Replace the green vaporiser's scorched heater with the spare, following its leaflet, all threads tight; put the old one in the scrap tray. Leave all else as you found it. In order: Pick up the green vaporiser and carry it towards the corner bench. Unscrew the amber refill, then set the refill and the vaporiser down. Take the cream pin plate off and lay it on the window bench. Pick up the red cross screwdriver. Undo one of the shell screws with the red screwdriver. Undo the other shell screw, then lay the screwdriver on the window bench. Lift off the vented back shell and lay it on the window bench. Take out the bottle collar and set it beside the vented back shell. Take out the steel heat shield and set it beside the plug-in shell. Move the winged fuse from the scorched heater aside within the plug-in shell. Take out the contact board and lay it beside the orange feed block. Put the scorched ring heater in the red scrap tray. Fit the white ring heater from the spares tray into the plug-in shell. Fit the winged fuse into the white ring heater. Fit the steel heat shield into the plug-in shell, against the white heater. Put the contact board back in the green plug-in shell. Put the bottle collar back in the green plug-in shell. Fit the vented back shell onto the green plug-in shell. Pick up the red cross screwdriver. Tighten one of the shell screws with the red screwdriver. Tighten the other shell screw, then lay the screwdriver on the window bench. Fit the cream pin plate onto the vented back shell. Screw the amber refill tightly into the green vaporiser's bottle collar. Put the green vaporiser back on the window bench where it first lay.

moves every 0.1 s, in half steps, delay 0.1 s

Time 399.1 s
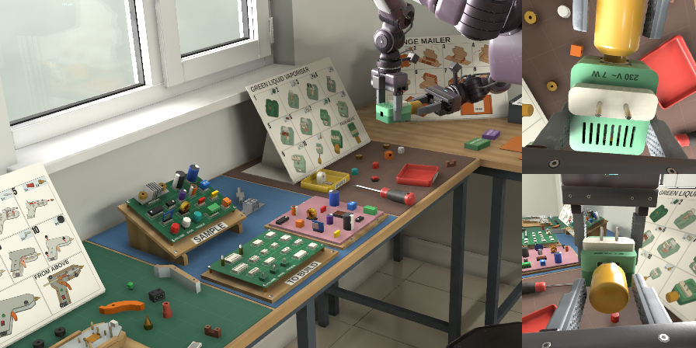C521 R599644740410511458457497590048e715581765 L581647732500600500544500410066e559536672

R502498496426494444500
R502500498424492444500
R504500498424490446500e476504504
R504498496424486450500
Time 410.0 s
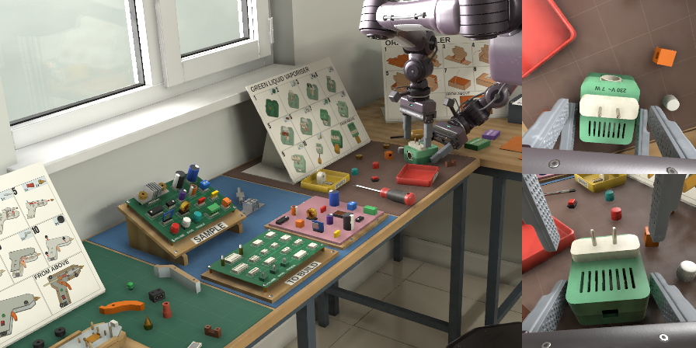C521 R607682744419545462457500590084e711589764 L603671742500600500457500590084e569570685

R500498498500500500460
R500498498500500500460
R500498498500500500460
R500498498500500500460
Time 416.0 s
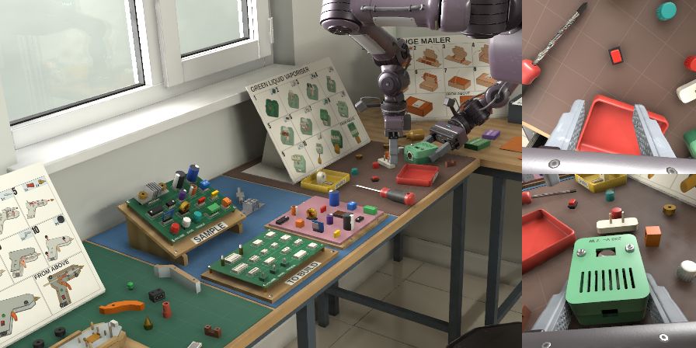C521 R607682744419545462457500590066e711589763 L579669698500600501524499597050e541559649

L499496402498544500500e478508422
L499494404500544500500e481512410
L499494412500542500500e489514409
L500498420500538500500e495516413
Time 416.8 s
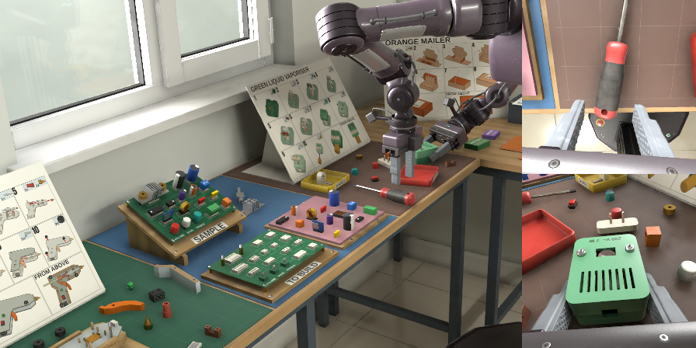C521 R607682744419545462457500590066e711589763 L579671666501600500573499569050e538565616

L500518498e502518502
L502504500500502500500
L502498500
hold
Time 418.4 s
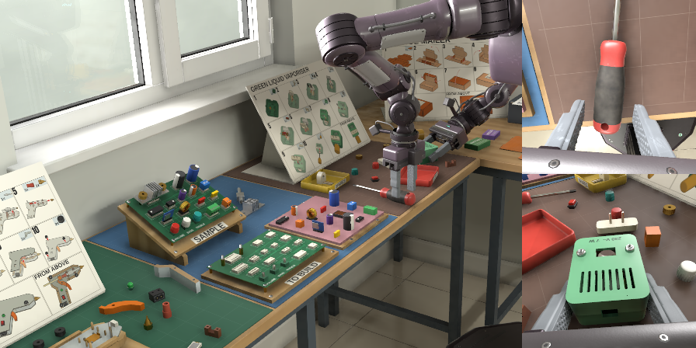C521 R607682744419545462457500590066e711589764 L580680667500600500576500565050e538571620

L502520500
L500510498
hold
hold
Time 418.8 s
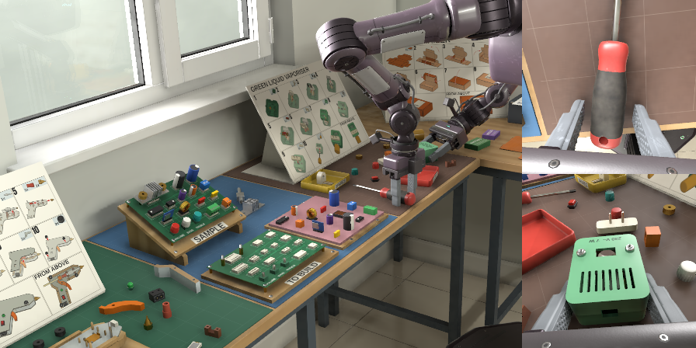C521 R607682744419545462457500590066e711589763 L580684667500600500576500565050e539572620

L502498498500500500460
L500498500500500500460
L500498500500500500460
hold
hold
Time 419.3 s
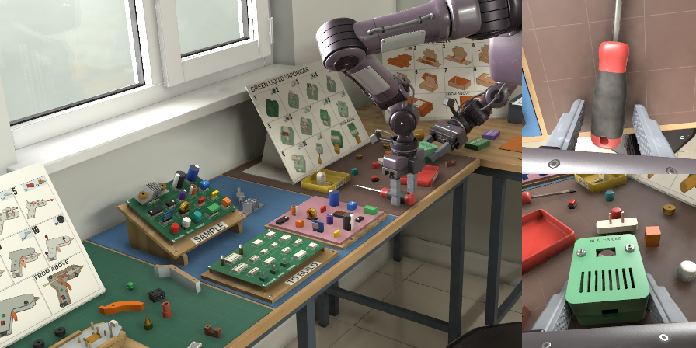C521 R607682744419545462457500590066e711589763 L580684667500600500576500565049e539572620

L502500498502500500460
L502500498502500500490
L502500498500500500490
L502500498500500500490
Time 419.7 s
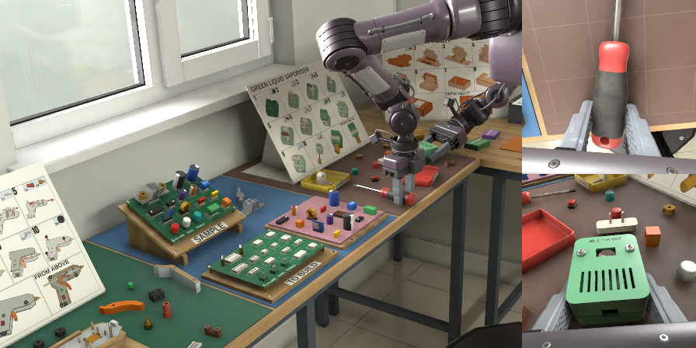C521 R607682744419545462457500590066e711589764 L580684667500600501576500565033e539572620

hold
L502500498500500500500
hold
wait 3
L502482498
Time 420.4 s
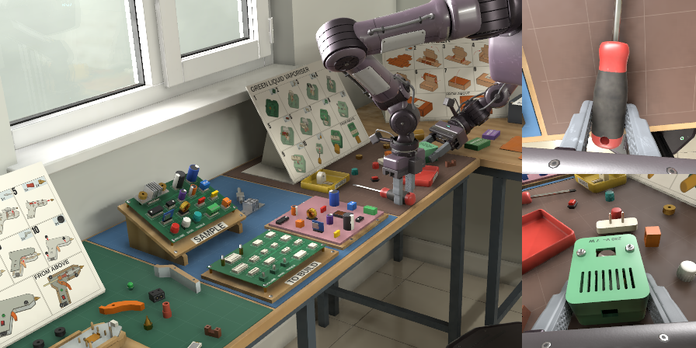C521 R607682744419545462457500590066e711589764 L580684667500600500576500565033e539572620

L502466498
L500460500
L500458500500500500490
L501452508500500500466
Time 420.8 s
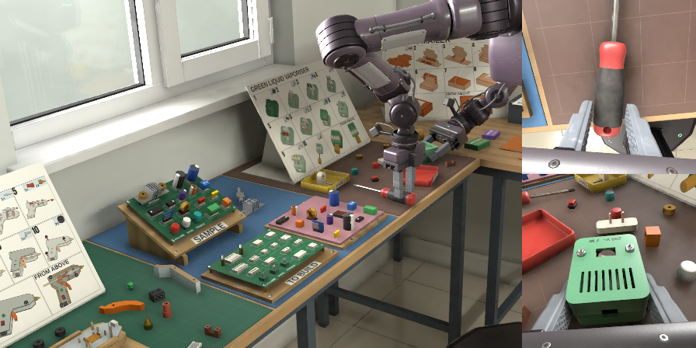C521 R607682744419545462457500590066e711589763 L580677666500600500576500565034e538569617

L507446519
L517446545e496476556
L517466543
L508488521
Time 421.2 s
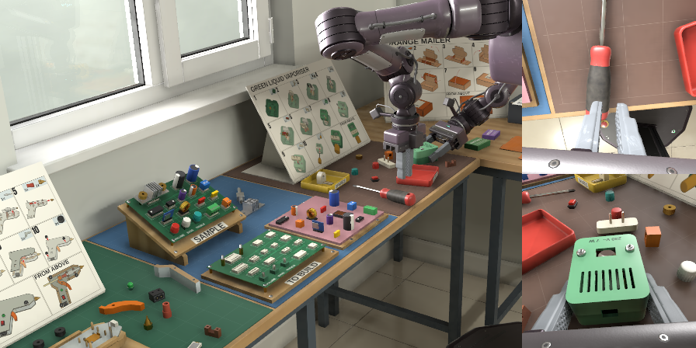C521 R607682744419545462457500590066e711589763 L582666674500600501576499565000e538565624

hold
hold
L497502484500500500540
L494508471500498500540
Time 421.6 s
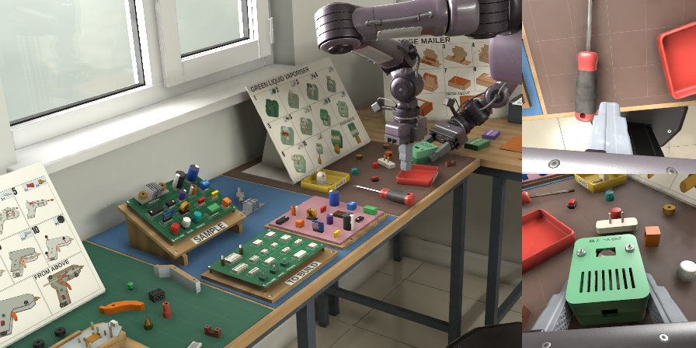C521 R607682744419545462457500590066e711589763 L582666674500600500576500565000e538565624

L491520465500498500540
R500498498 L491530463500500500540
L492530473500500500540
L497526484500498500530
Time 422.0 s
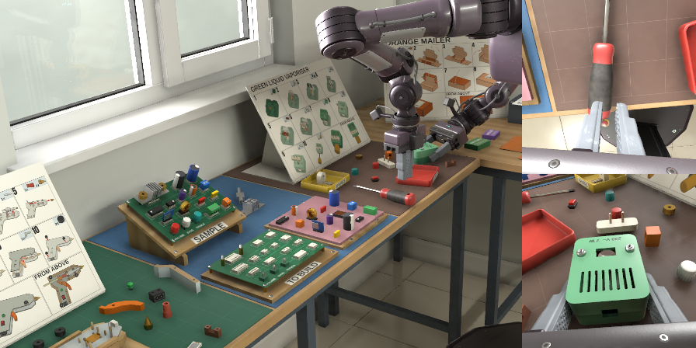C521 R607682744419545462457500590066e711589763 L581670668500600500575500566021e538566618

L498516494
L500504498
hold
hold
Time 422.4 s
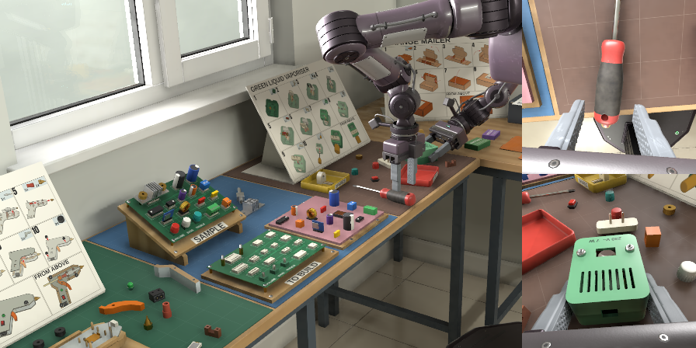C521 R607682744419545462457500590066e711589763 L580674666500600500575500567051e538568616

L502516498
L502532498500502500500
L500536498
L500534498
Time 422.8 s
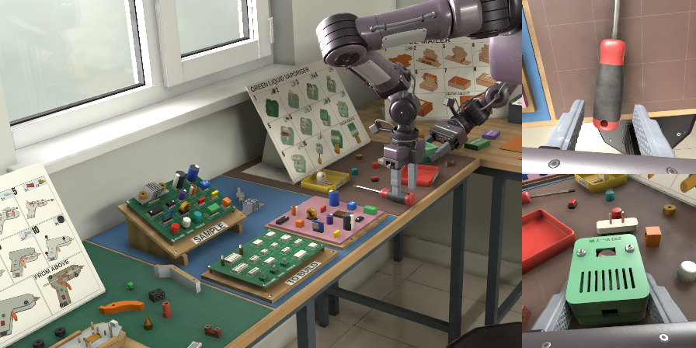C521 R607682744419545462457500590066e711589763 L580679666500600500575500566051e538570618

L502528498
L502518498
L502510498
hold
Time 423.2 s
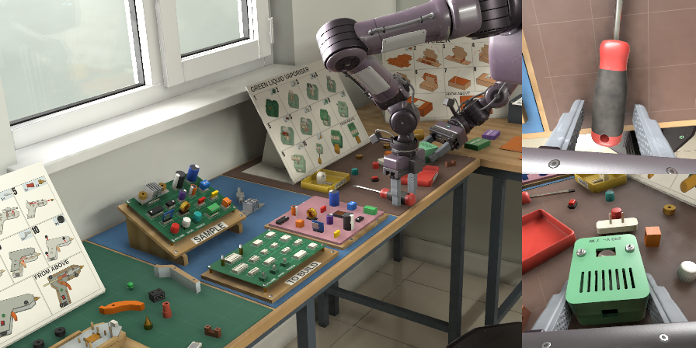C521 R607682744419545462457500590066e711589763 L580684666500600500575500566051e539572619

hold
L500498498500500500460
L500498498500500500460
L500498500500500500460
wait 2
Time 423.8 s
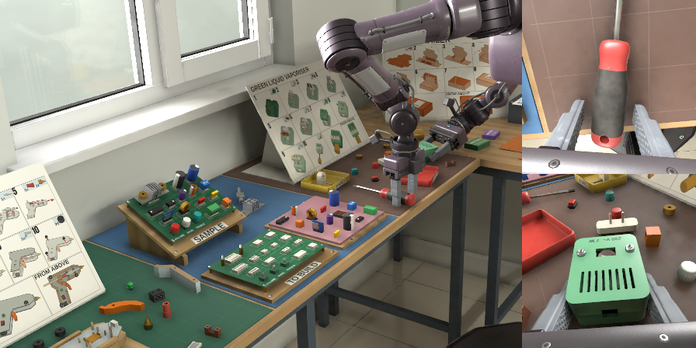C521 R607682744419545462457500590066e711589763 L580684666500600500575500566041e539573619

L502498498502500502460
hold
L502500498500500500500
hold
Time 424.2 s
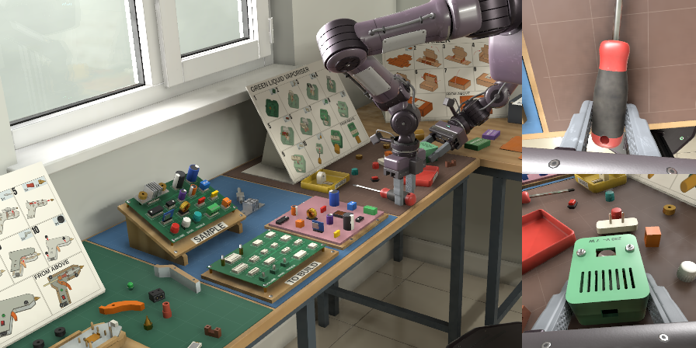C521 R607682744419545462457500590066e711589763 L580684666500600500575500566033e539573619

hold
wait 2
L500482500
L500464500e496478496
L502458498
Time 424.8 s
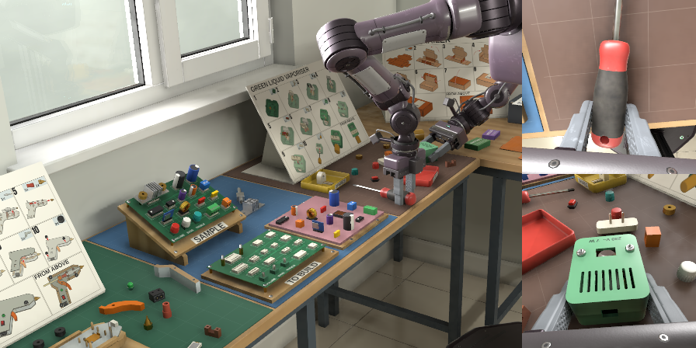C521 R607682744419545462457500590066e711589763 L580683666500600500575500566033e539572618

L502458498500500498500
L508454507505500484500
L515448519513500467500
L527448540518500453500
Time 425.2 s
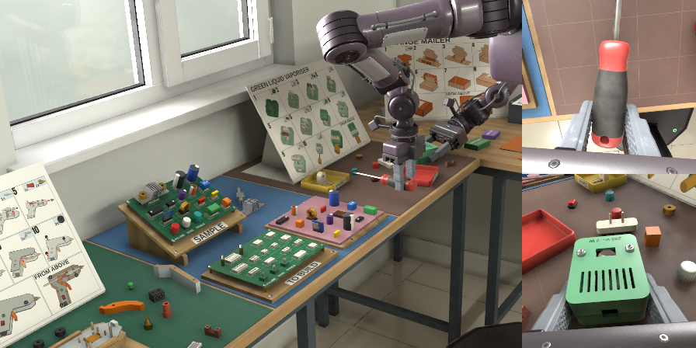C521 R607682744419545462457500590066e711589763 L581672667509600503575491566033e539566608

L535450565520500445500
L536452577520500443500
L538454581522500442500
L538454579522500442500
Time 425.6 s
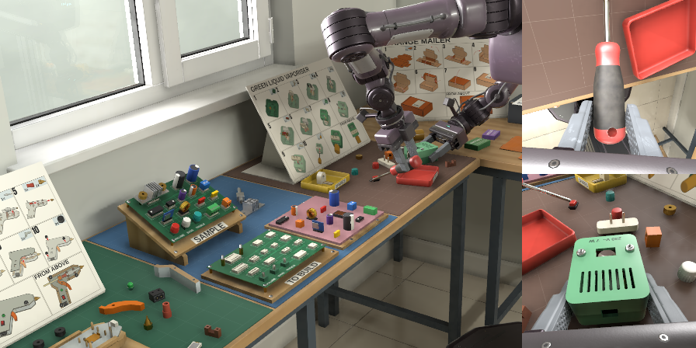C521 R607682744419545462457500590066e711589763 L588661681547586517563453562035e540565606

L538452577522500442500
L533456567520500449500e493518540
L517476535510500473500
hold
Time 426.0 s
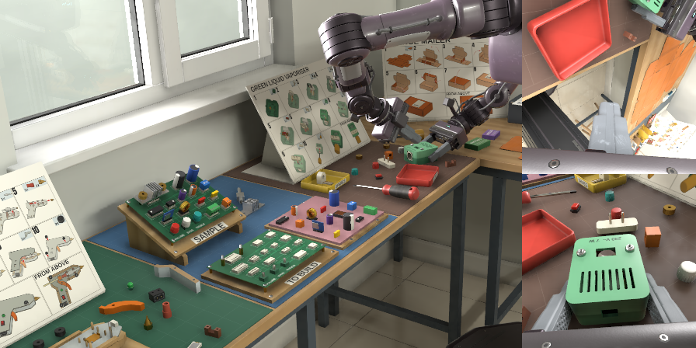C521 R607682744419545462457500590066e711589763 L595651697576559528539424552000e539568612

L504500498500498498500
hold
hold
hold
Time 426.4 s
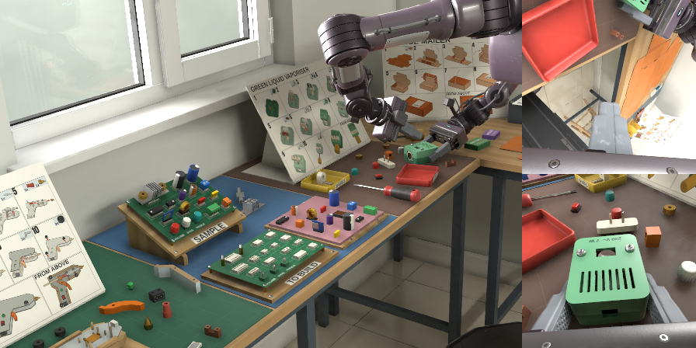C521 R607682744419545462457500590066e711589763 L596651697577557528538424553000e539569612

L494514475491498517540
L484530453483496537540
L479538438478496549540
L475544432476496554540
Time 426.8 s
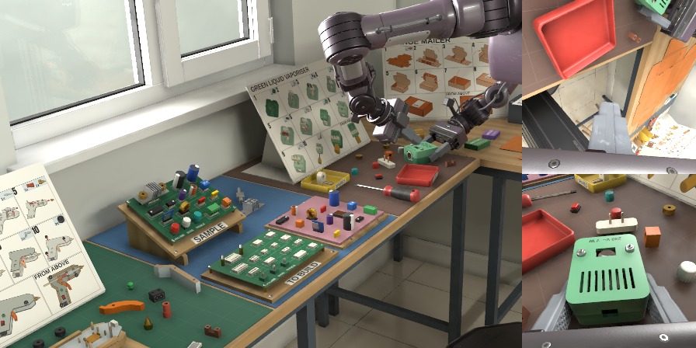C521 R607682744419545462457500590066e711589763 L594655692568569525546433558000e540567609

L473544430476494556540
L473542430476494556540
L475542438478494552528
L480544452480494549500e489510561
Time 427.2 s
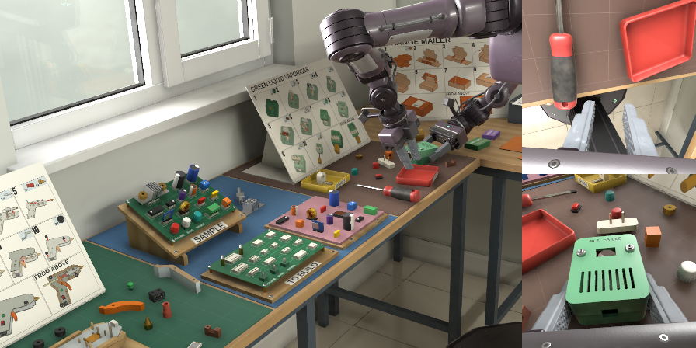C521 R607682744419545462457500590066e711589763 L587666675528595510566473571044e539566609

L486542471483494541500e488514581
L491534489488496531500e492516582
L496520496495498518500
hold
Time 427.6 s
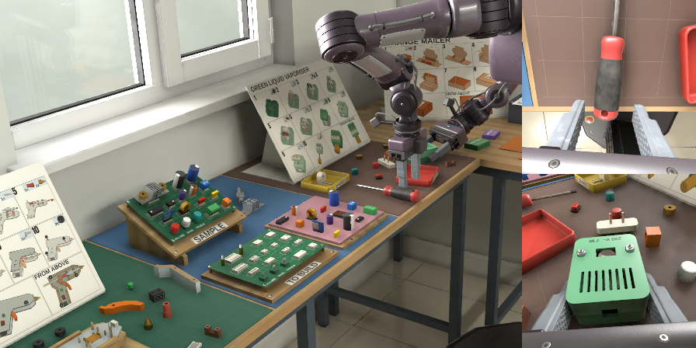C521 R607682744419545462457500590066e711589763 L584673670502600501567498575050e538568621

hold
hold
L500516500500502500500
L500534502498504500500
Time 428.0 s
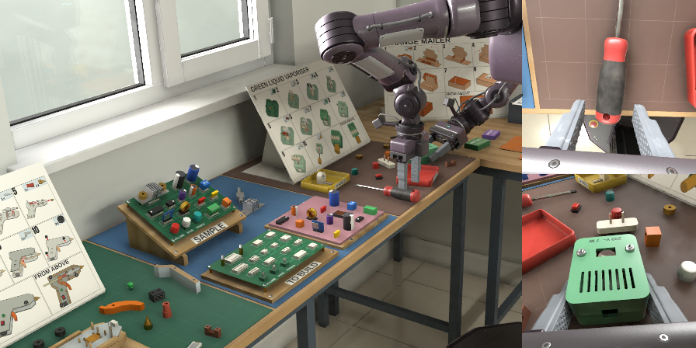C521 R607682744419545462457500590066e711589763 L584675670500600501567500575050e538570624

L502536500
L502532500
L500526498
L502520498
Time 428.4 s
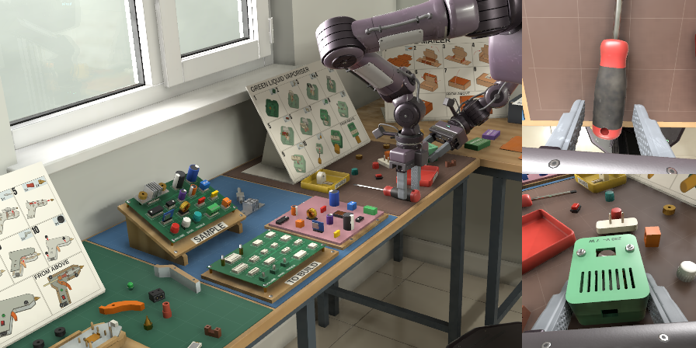C521 R607682744419545462457500590066e711589763 L584683670500600499568501574050e539574626

L502510498
hold
hold
L500500498500502500460
L500500498500502500460
